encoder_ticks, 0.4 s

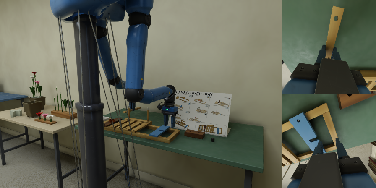R joints -8 -15 106 0 -91 0, 341 -179 892, 0 0 -100, 14 -99 0, 44. L joints 26 19 62 0 -80 -18, 497 417 863, 1 1 -100, 14 -99 -1, 23. Torso joints 841. Base. Camera -580 -995 1306, 63 76 -17, 76 -65 -2
1959,1881,3256,2049,1009,2045,44,2339,2264,2752,2045,1136,1848,23,841,0,0,2048

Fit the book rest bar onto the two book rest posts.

1959,1880,3257,2049,1009,2044,44,2290,2165,2990,2043,991,1693,0,841,0,0,2048
